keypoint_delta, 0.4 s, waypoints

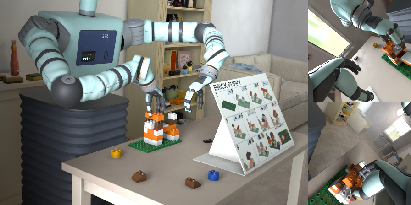R 18 348 1387, 0 100 -1, 66 0 75, 25, tips 13 20 104, 17 58 105, 3 57 105. L 153 307 1328, 0 100 0, 66 0 75, 58, tips 13 -4 104, 18 -75 105, 4 -75 105. Base. Camera 467, 1 22 98, 100 -5 0

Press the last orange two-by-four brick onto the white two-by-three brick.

R496503500515499510495499489t502533486i500481494m501484494 L499500499501499501501500501t500501500i500499500m500499500 B500500500
